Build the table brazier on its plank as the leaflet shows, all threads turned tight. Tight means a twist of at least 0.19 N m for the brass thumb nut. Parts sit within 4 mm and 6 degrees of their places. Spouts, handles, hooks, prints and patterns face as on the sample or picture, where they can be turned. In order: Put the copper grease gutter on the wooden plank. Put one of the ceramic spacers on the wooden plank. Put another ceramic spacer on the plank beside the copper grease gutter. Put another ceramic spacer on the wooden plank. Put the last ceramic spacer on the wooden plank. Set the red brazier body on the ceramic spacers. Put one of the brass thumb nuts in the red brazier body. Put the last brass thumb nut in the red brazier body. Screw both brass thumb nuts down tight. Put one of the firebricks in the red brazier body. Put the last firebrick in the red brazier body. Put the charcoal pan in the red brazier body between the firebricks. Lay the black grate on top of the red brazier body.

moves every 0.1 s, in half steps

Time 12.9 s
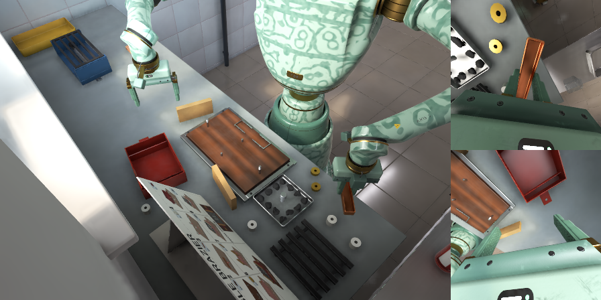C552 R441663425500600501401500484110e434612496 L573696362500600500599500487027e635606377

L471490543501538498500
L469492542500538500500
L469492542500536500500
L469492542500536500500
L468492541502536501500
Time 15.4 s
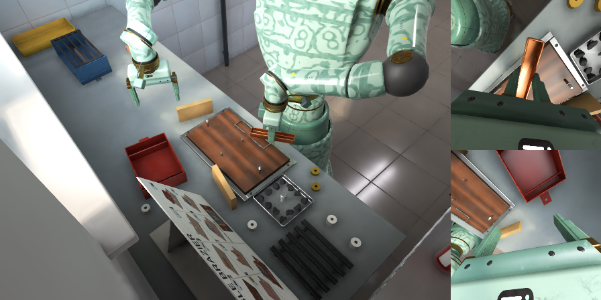C552 R441663425500600501401500484110e434612496 L526691411500600500469500405027e587609379

L464500530500536500500
L462500529500536500500
L462500529502538501500
L462502529502538501500
L463504527500536500500
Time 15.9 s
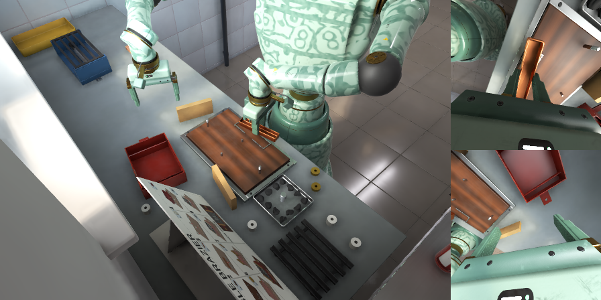C552 R441663425500600501401500484110e434612496 L516692419500600500438501421026e576613384

L464504525499534502500
L469504524499532502500
L478504518500524500500
L486502512500516500500
L492500507
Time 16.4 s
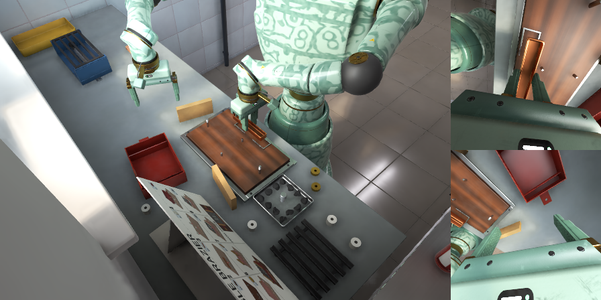C552 R441663425500600501401500484110e434612496 L509693423500600500422500437026e569616388

hold
hold
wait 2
L510514497
L517528495
L515528497
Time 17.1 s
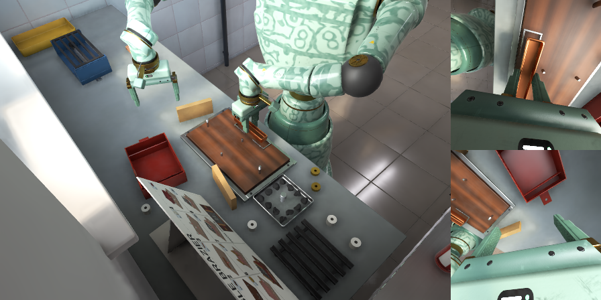C552 R441663425500600501401500484110e434612496 L511696423500600500422500437026e570618388

L510522497
L506516499
L502512501
L500510500
L502510501
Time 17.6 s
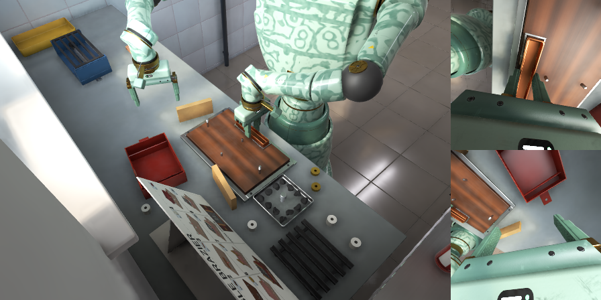C552 R441663425500600501401500484110e434612496 L512701423500600500422500437026e571621388

L502506501
hold
hold
L502502501500500500511
hold
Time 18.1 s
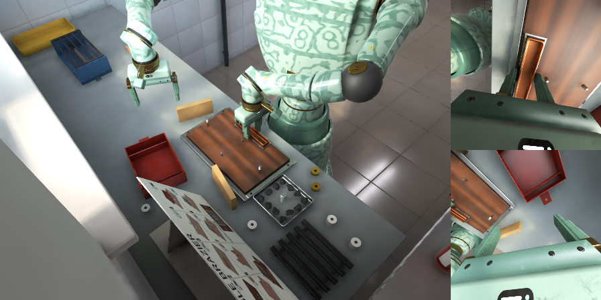C552 R441663425500600501401500484110e434612496 L512702423500600500422500437037e571622388

hold
hold
L500490500
L500474500
L509456492
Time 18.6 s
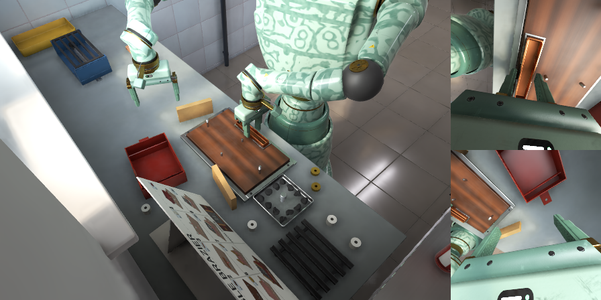C552 R441663425500600501401500484110e434612496 L512698423500600500422500437037e571620388

L521446476499498502500
L533442465
L537444460
L533452465
L523466475
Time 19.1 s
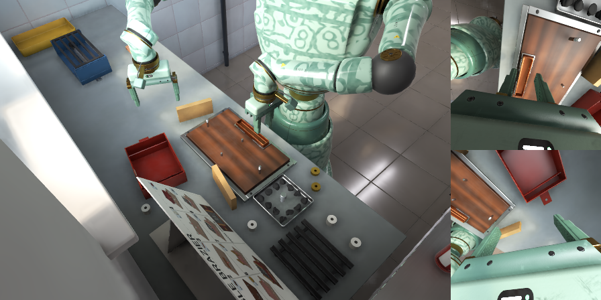C552 R441663425500600501401500484110e434612496 L520684413499600499423499436037e581609381

L512482484501502498500
L505494494
hold
hold
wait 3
B502500503
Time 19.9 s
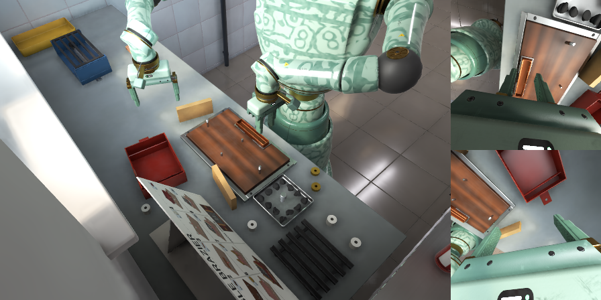C552 R441663425500600501401500484110e434612496 L521683412500600500422500437037e583608380

B506499508
B510498514
B513497520
B517496525
B520495529
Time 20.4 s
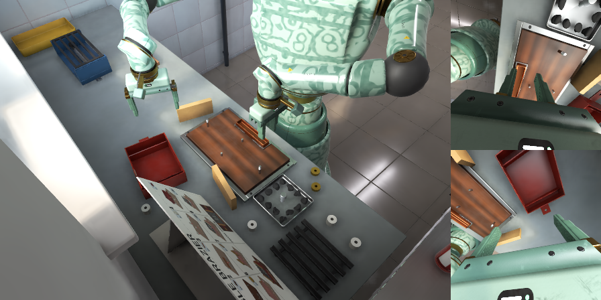C552 R442663413500600501402500478110e430612484 L522683405500600500426500433037e586608377

B521495531
B523496533
B523496534
B523495534
B522495532
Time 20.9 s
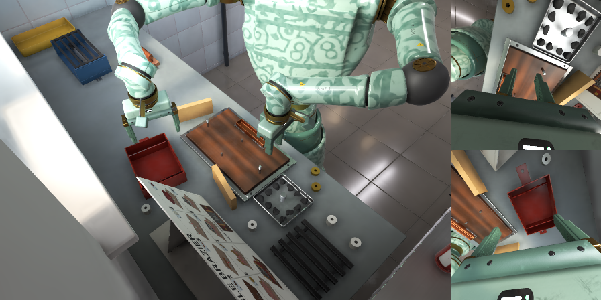C552 R445663388500600501406500466110e425612457 L526683390500600500435500424037e593608370

B521496530
B518496526
B515497522
B511498517
B508498511
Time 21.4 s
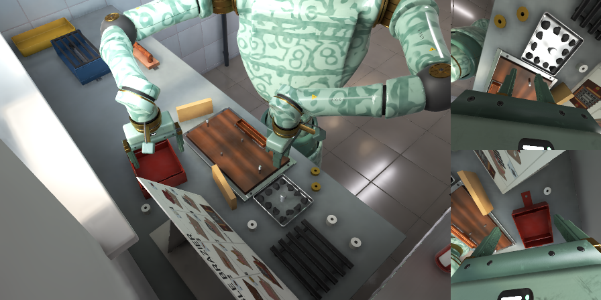C552 R450663370499600501409500458110e424612437 L530683380500600500442500418037e599608366

B504499505
hold
hold
hold
hold
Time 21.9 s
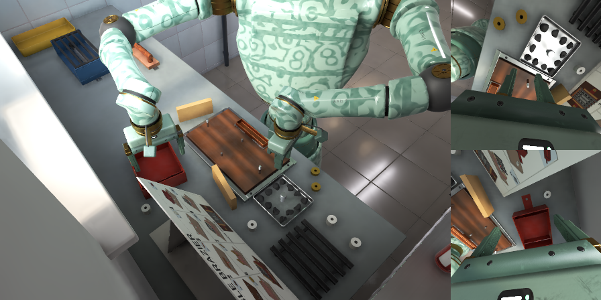C552 R450663369499600501410500457110e423612435 L530683379500600500443500418037e599608365

R488516496498500499460
R475534490496502499460
R464560484494502498460
R457578481492502497473
R452590477491502495500
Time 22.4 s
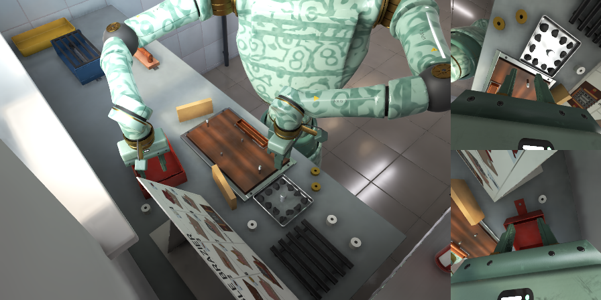C552 R443675365501600498409500459044e423619437 L530683379500600500443500418037e599608365

R453590473490502497500
R455586470490500497500
R460580470491500498500
R473562476493500499500
R486540486496500499500
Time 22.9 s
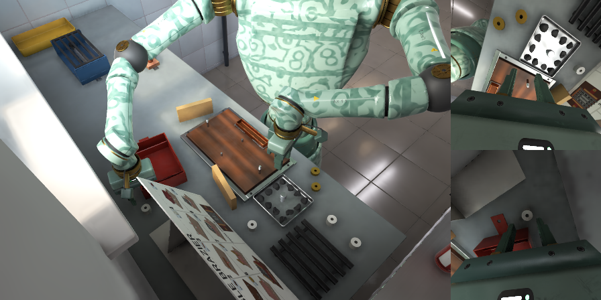C552 R432697358505599491409500459044e428630435 L530683379500600500443500418037e599608365

R495518493496500499500
hold
hold
R500498500
R501502498
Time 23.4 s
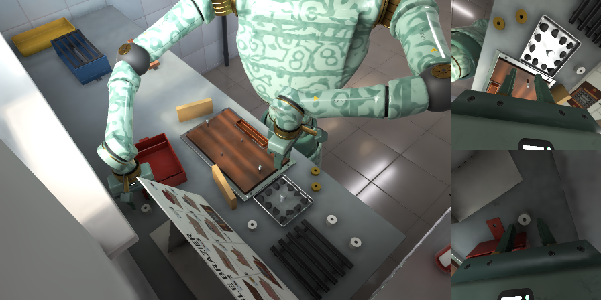C552 R431699357505599489409500459044e429631434 L530683379500600500443500418037e599608365

R505512494
R510524490500502500500
R508530493
R503528500
R499516502
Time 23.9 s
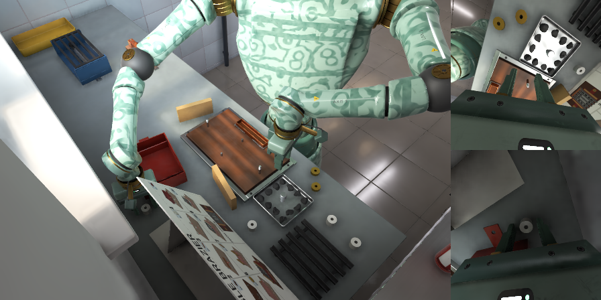C552 R433705355505599489408500460044e431634432 L530683379500600500443500418037e599608365

hold
hold
R503498500500500500460
R502498501500500500460
R500498500500500500460
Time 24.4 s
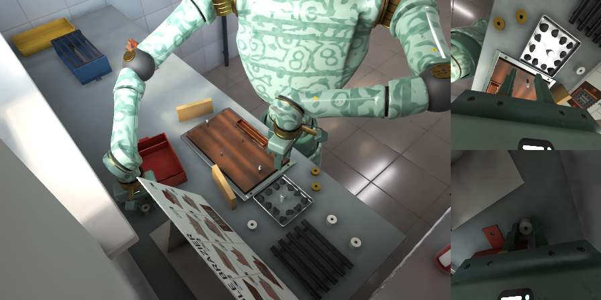C552 R433706355505599489408500460025e432635432 L530683379500600500443500418037e599608365

R500498500500500500490
R502496501500500500490
R502480501500500500490
R500462503
R508442516500502500500
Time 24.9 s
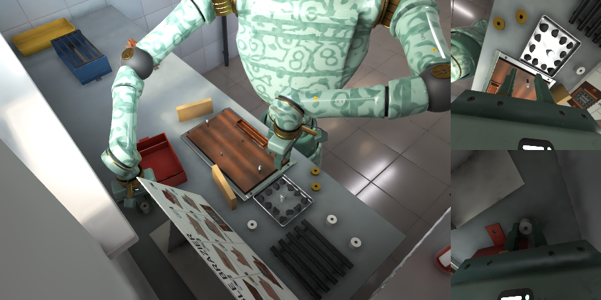C552 R433702355505599489408500460025e430633433 L530683379500600500443500418037e599608365

R521430532500504500500
R539428541500504500500
R558436546501504498500
R574448546
R580458543
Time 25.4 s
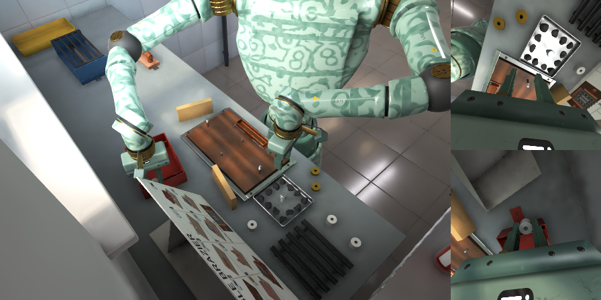C552 R445685366504599488407500463025e422626442 L530683379500600500443500418037e599608365

R589470542
R592480542500498500500e497486498
R587492538500496500500
R576502532501496498500
R558510523501496498500
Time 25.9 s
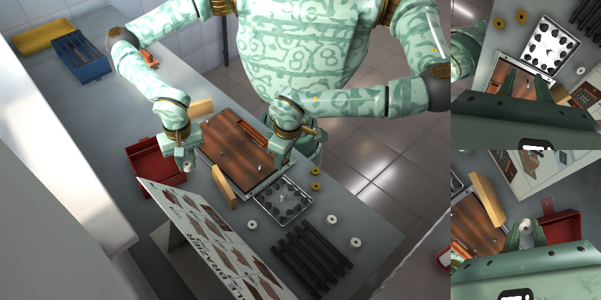C552 R467681376504599489408499461025e422623441 L530683379500600500443500418037e599608365

R536514516
R517510508
hold
hold
hold
B500499496
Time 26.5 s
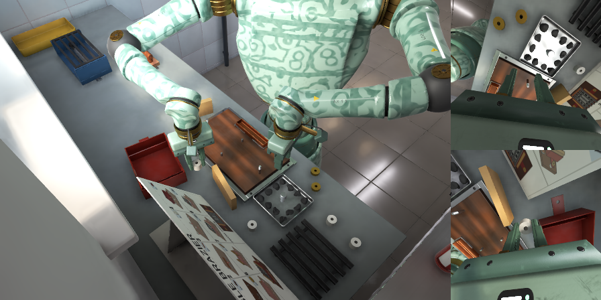C552 R471683378505599489408500460025e423625440 L530683379500600500443500418037e599608365

B498495485
B495490469
B493486454
B492483442
B490480434
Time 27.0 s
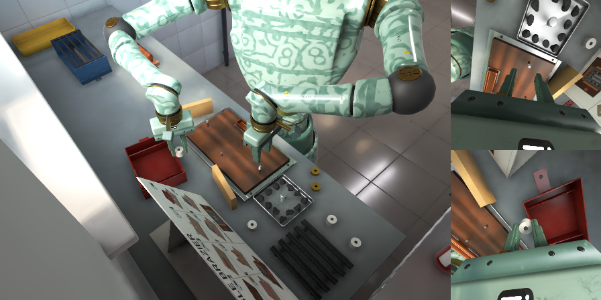C552 R455683394503599489404500473025e415625461 L513683387500600500433500426037e580608365

B490479430
B490479430
B490481436
B492483446
B494487458
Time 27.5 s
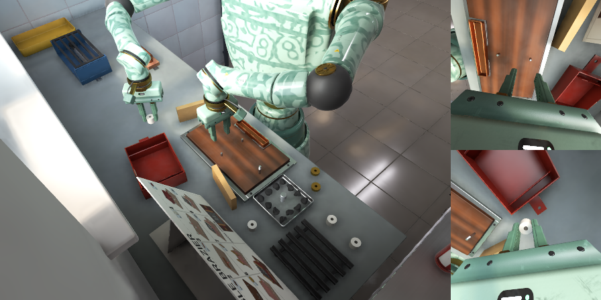C552 R429683428500599488400500496025e407625504 L485683408500600500417500444037e544608370

B496492474
B498497489
hold
hold
hold
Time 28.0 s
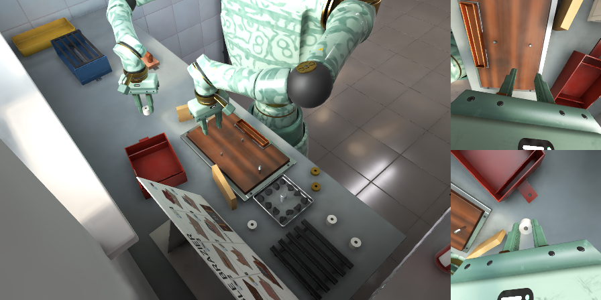C552 R426683435500599488400500501025e407625512 L480683412500600500414500448037e537608372

hold
hold
hold
R520498501 L514498486500500500506
R540496501 L531498471
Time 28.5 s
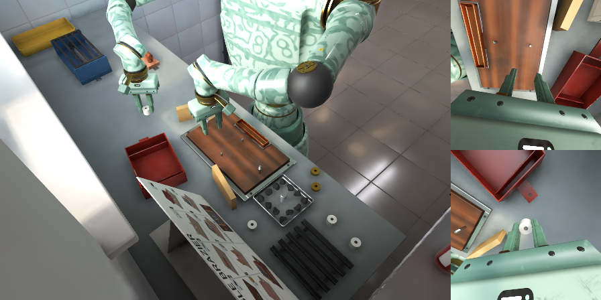C552 R427683436500599488400500501025e407625512 L481683411500600500414500448044e538608371

R566498501500502500500 L552502454
R586500502 L568506444
R597502500500504500500 L577510438
R601502498500504500500 L582512435500502500500
R602500497498504499500 L582512435
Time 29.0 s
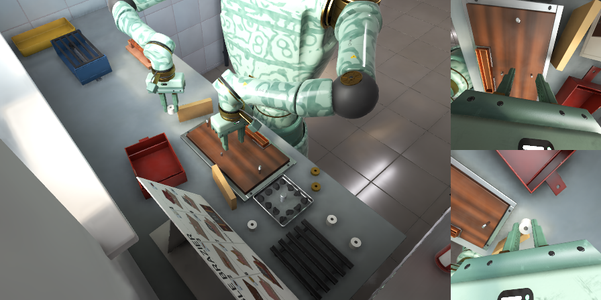C552 R449683436499599488400499504024e408626502 L498685396499600500414500449043e560609363

R602498494498506499500 L582512435498502499500
R596498495500508500500 L582512435
R586498494500506500500 L582512435498502499500
R563500494498506499500 L584512436498504499500
R541500497 L582512435500504500500
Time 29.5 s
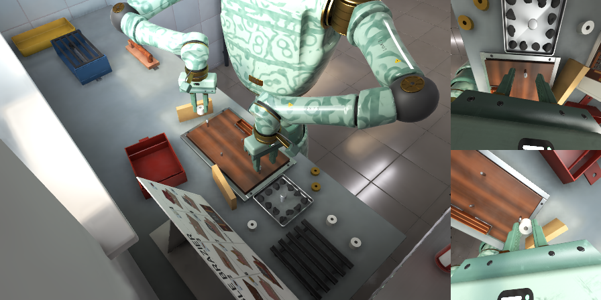C552 R472683434498599488400499510024e414627484 L520688378499600500413499451043e588611362

R521500499 L581512437501504498500
L581512437500504497500
R500500500 L584512436498504499500
L584512436498504499500
L584514436498506499500
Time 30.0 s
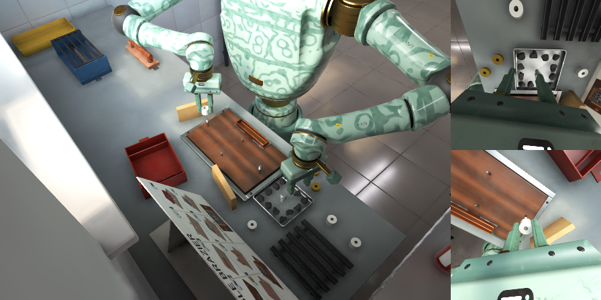C552 R475683434499599488401500510024e416628482 L542692361500600500411500454043e610612369

L581514437500506500500
L576514440500506500500
L566512445498506499500
L550510460498504499500
L531508474500502500500
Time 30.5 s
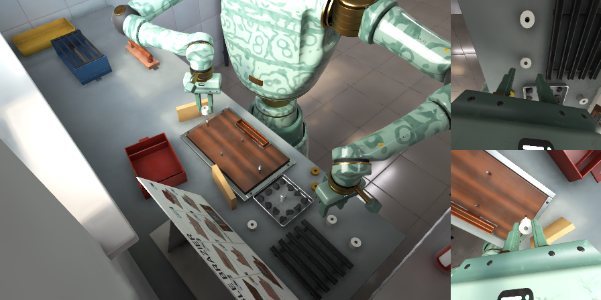C552 R475683434499599488401500510024e416628482 L561696345500600500409500459043e621612375

L513504487500502500500
hold
hold
hold
L502500501
R500502500
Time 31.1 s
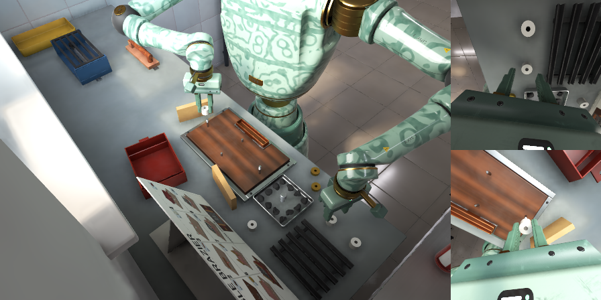C552 R475683434499599488401500510024e416628482 L562696344500600500408500460043e621612375

R502514501501500498500
R502526501503500500500
R502530501503500500500
R502526501
R502518501501500498500
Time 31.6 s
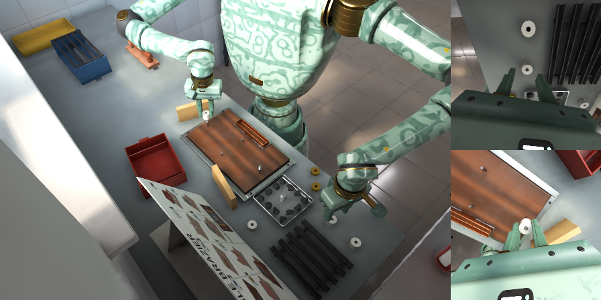C552 R475689434499599489401500510024e417632482 L562696344500600500408500460043e621612375

R502512501
R500508500
R500506500
R502506501
R502506501
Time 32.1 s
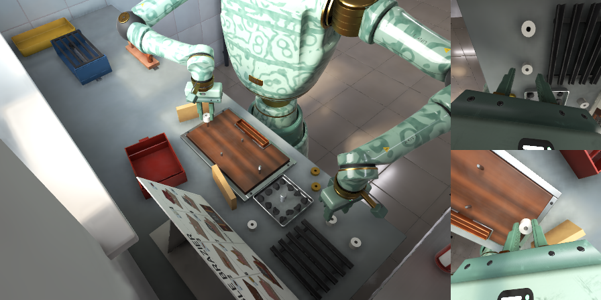C552 R475692434500599490401501510024e417634483 L562696344500600500408500460043e621612375

hold
hold
hold
R499510502 L497514500
R499520502 L497528500
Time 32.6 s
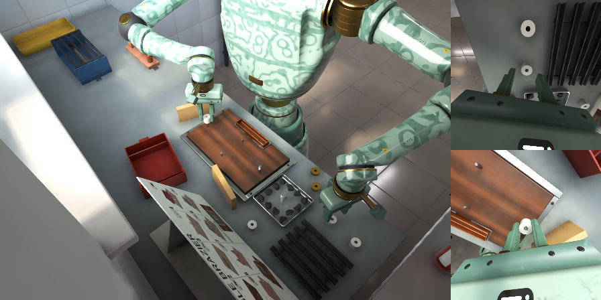C552 R475694434500599490401501510024e417635483 L562699344500600500408500460043e621612375

R499528502e508526509 L497536500
R499530502 L498536499e485504490
R502528501 L500532500
R502518501 L498522499
R500510503
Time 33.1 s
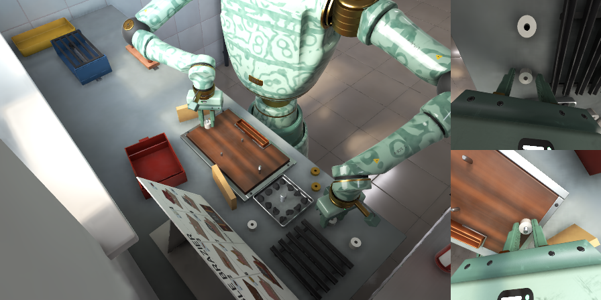C552 R475700434500599490401501510025e419640485 L562707343500600500408500460043e617614373

L502502501
hold
R499502502500500500511 L499500502500500500460
L499500502500500500460
L499498502500500500468
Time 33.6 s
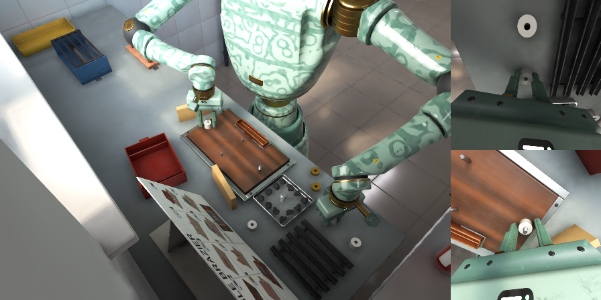C552 R475701434500599490401501510035e419640485 L562707344500600500408500460024e617614373

hold
R502494501 L500496500
R502478501 L500478500
R501458496500498500500 L498460506
R491442475503486502500 L485452529498506499500
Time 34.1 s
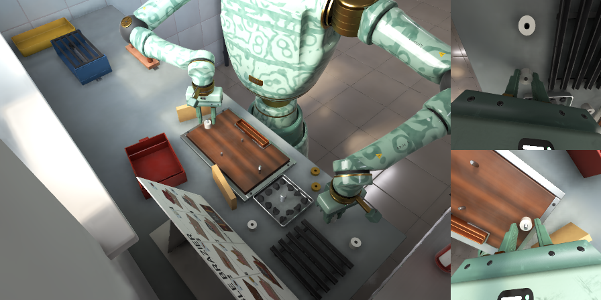C552 R475695433500599490400501509035e418637484 L561701345500600500408500460024e618613374

R483440454506474502495 L468454554500512500500
R468454431507466501500 L453462575500516500500
R452474419507464501500 L446470587500518500500
R442488416508464503500e518496468 L441476591500520500500
R435496418508464503500 L438480591502522501500
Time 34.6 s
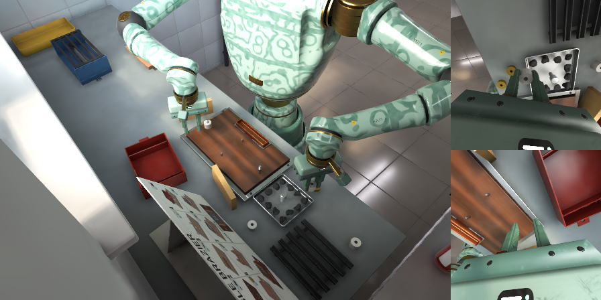C552 R464686413500600497403500477030e420630475 L548693366500600499403500476024e617612372

R433504427506464502500 L438484588503524500500e442498470
R433510439504468501500 L435486589503524500500
R446518465503476500500 L430486588500524500500
R463520489502484501500 L429488586502526501500
R483512499500492503500 L427490582502528501500
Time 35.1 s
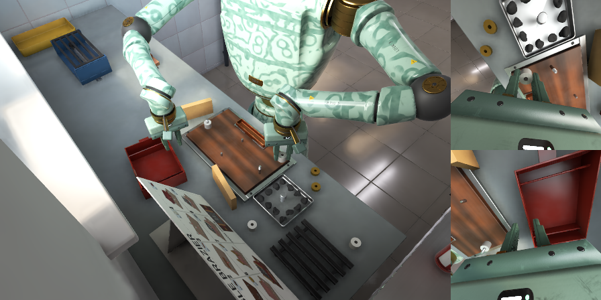C552 R450690402501600501411501455030e424632470 L530689389500600500400500499024e597613364

R494504501 L425492581502528501500
L424496580500530500500
L422498579500532500500
L423500572502530501500
L429502564502528501500
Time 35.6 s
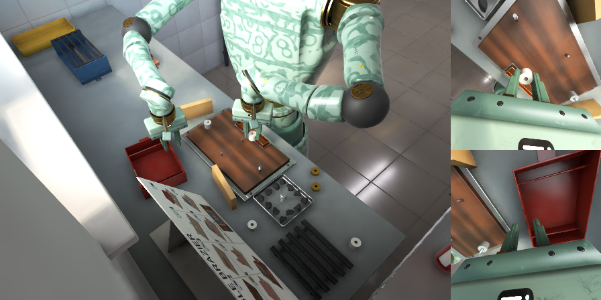C552 R450690402500600500411500455030e424632470 L509689410501600500404501527024e564615363

L447504547500522503500
L467504532500516503500
L486502514
hold
L500500500
hold
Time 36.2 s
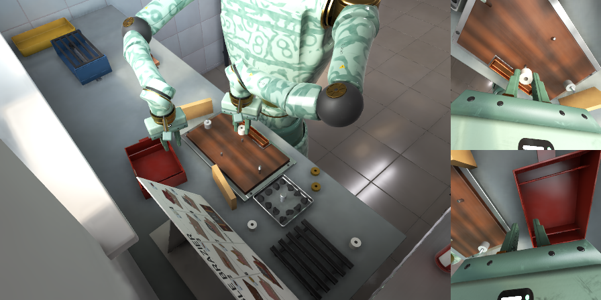C552 R450690402500600500411500455030e424632470 L503690416499600500407500536024e553617366

hold
hold
R500498500 L502514501
L502528501
L502532501
L502530501
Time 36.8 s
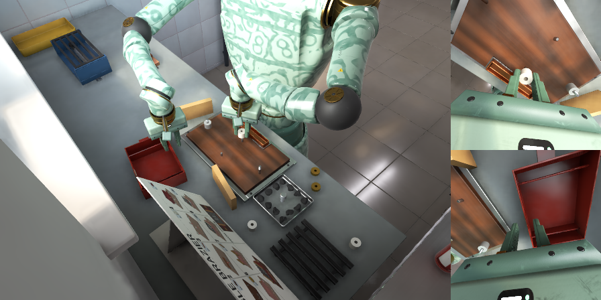C552 R450690402500600500411500455030e424632470 L503694416500600500407500536024e553620366

L502522501
L502512501
L502506501
L502506501
L500508500
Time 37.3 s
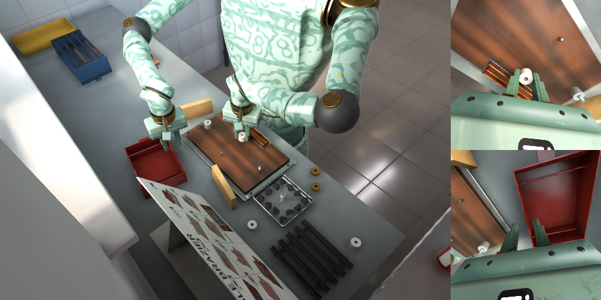C552 R450690402500600500411500455030e424632470 L503698416499600500407499536024e553623367

L500506500
L502504501
hold
hold
hold
L499504502
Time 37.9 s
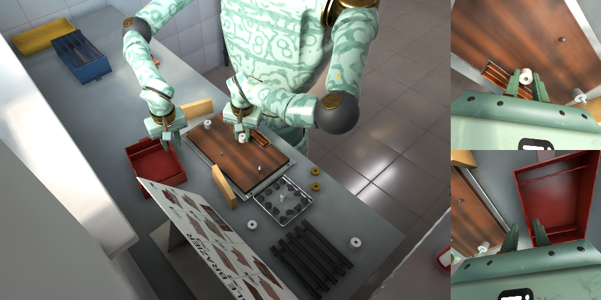C552 R450690402500600500411500455030e424632470 L504700416499600500407499536024e553624367

L499508502
L500510500
L500508500498500499511
hold
L502502501500500500500
